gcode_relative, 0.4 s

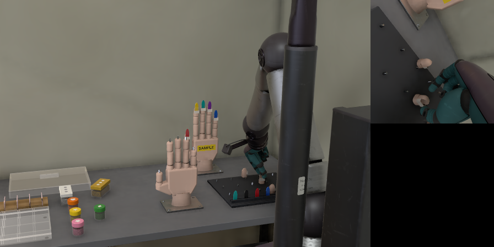R 544 -189 44, -8 -42 -91, 99 -17 -1, 16, tips 15 25 125, 16 69 125, 6 43 74, -9 40 66, -21 39 59. Camera -708 657 616, 88 -40 -27, -42 -91 1

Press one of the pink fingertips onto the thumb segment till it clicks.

G91 G1 X-0.2 Y0.1 Z-1.2 A0.0 B0.0 C0.0 S14.6
M100 (thumb) 0.0 2.5 0.0
M100 (index) 0.0 -2.4 0.0
